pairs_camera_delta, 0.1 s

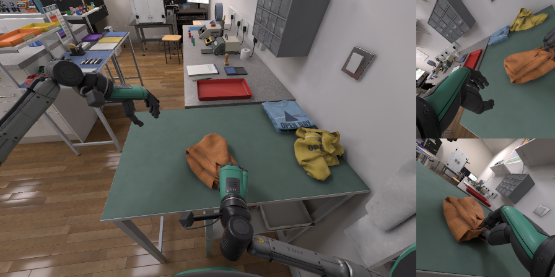R 55 123 530, 5 19 98, 6 -98 18, 0, tips 15 49 120, 22 60 126, 4 57 124, -12 56 122, -28 58 109. L -190 -63 526, 11 63 77, -75 56 -36, 36, tips 15 -21 125, 21 -73 125, 4 -73 125, -12 -73 122, -28 -75 109. Base. Head -5 44. Camera 1422, 0 -70 -71

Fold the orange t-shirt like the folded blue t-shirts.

R: position x=+0 y=+0 z=+0 rotation rx=+0.1 ry=+0.0 rz=-0.1 grip=+29 thumb thumb_x=+0 thumb_y=-26 thumb_z=+4 index index_x=+0 index_y=+9 index_z=-1 middle middle_x=+0 middle_y=+13 middle_z=+2 ring ring_x=+0 ring_y=+9 ring_z=-1 little little_x=+0 little_y=+10 little_z=+0 | L: position x=+0 y=+0 z=+0 grip=-1 thumb thumb_x=+0 thumb_y=+0 thumb_z=+0 index index_x=+0 index_y=+0 index_z=+0 middle middle_x=+0 middle_y=+0 middle_z=+0 ring ring_x=+0 ring_y=+0 ring_z=+0 little little_x=+0 little_y=+0 little_z=+0 | base forward=+0 left=+0 turn_left=+0.0
